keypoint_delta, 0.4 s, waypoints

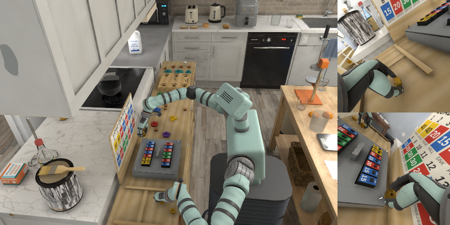R -204 1067 1253, -1 100 0, -61 0 -79, 21, tips 13 22 104, 20 55 105, 6 56 105. L -84 1146 812, 3 97 26, 99 0 -13, 13, tips 13 -21 104, 14 -55 105, 5 -38 53. Base. Camera 2012, -2 58 81, 100 4 0

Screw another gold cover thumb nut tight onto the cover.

R500500500491500488509500512t502517495i499490497m500492497 L507499556475503392501503388t502486496i501512496m500500500
